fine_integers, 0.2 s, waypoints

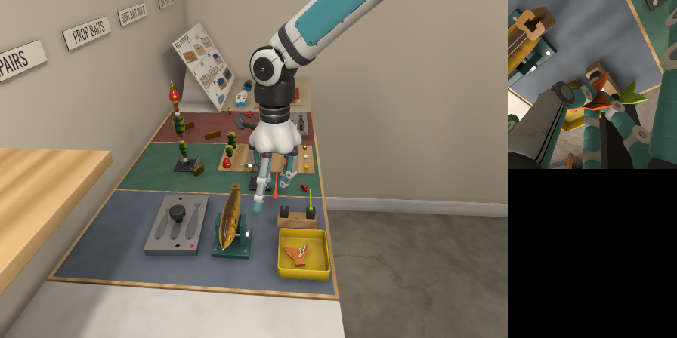R 605 10 109, -6 7 -100, -92 -40 3, 1, tips 0 -6 145, 102 -33 138, 6 7 147, -6 7 147, -99 -32 141. Base. Camera 368 517 529, 41 -72 -56, -88 -48 -3
60515,1029,10883,-26028,17129,1346,63,0,-627,14547,10226,-3310,13800,564,727,14715,-611,726,14705,-9907,-3225,14057,0,0,0

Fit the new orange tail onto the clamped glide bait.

64017,2961,12883,-26457,17382,1112,0,0,835,13572,9572,-3109,14197,-497,-663,13577,465,-659,13573,-10104,-3308,13884,42,-17,-1
